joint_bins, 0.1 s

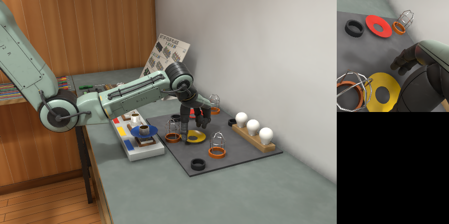R joints -4 19 88 24 -79 -41, 655 133 44, 0 0 -100, 69 72 0, 102, tips 19 -5 148, 31 116 150, 8 116 150, -13 48 80. Torso joints 668. Base. Camera 419 -762 512, 15 91 -39, 98 -17 -3

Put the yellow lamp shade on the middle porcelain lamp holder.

128 127 126 129 132 126 225 128 128 128 128 128 128 128 128 128 128 128 128 128 128 128 128
